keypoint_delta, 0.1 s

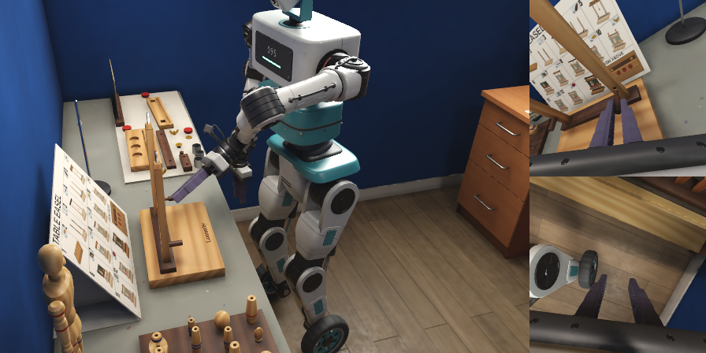R -72 1241 1773, 0 100 0, -51 0 86, 42. L -224 832 1185, -72 52 -46, -25 42 87, 13. Base. Camera 1728, 1 54 84, 100 -3 0

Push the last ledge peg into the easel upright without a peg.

R500500500 L491498497503496490496506512 B500500500
